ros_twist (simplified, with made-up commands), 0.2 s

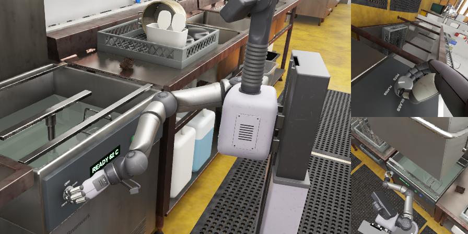R 507 288 92, 83 -22 -52, 24 97 -2, 28, tips 13 22 104, 18 62 105, 3 62 105, -10 57 102. Camera 92 1183 828, 14 -89 -44, -98 -19 7

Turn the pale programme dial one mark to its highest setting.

twist: {linear: {x: 0.003, y: -0.002, z: 0.001}, angular: {x: 0.35, y: -0.12, z: 0.00}}
gripper: {position: 0.013}
thumb: {thumb_x: 0.000, thumb_y: 0.014, thumb_z: -0.005}
index: {index_x: 0.000, index_y: -0.005, index_z: 0.000}
middle: {middle_x: -0.001, middle_y: -0.005, middle_z: 0.000}
ring: {ring_x: 0.000, ring_y: 0.000, ring_z: 0.000}
